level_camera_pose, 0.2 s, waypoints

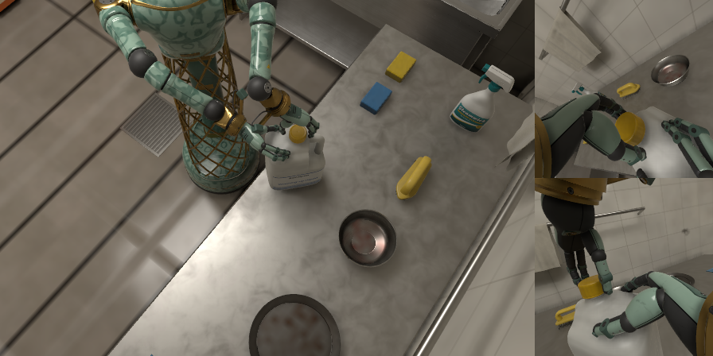R 31 1065 529, 88 45 13, 22 -14 -97, 70, tips 23 0 105, 19 79 106, 9 85 105. L 70 1024 535, 0 100 0, -100 0 8, 58, tips 13 -4 104, 17 -75 105, 4 -75 105. Camera 2188, -1 93 37, 100 1 0
R508766382588545513522486403070t500500500i500500500m500500500 L518756384500600500400500508058t500500500i500500500m500500500

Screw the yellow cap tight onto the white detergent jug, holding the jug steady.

R508769383587547515522488403055t490505501i499498500m494493501 L518757383500600500400500508058
